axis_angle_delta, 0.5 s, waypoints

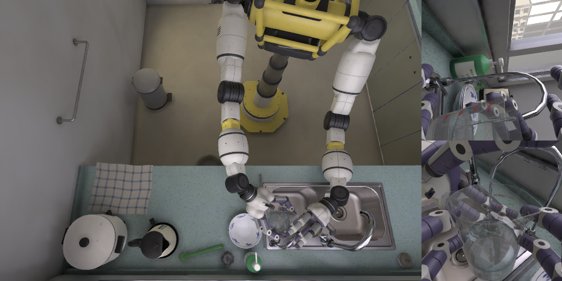R 1055 188 120, 31 83 -46, 94 -33 5, 104, tips 29 -66 234, 29 63 234, -29 61 234, -29 -64 234. L 1122 231 150, 80 -59 -2, -8 -15 99, 202, tips 29 117 235, 29 -117 235, -29 -117 234, -29 117 235. Camera 1107 -162 1389, -28 -9 -96, -28 96 -1

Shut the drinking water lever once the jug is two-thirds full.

right position: 0.0 0.0 0.1; gripper: 8.9; thumb: 0.0 2.3 -0.3; index: 0.0 -3.7 -0.7; middle: 0.0 -3.7 -0.8; ring: 0.0 3.6 -0.6
left position: 0.0 0.0 0.0; thumb: 0.0 0.0 0.0; index: 0.0 0.0 0.0; middle: 0.0 0.0 0.0; ring: 0.0 0.0 0.0
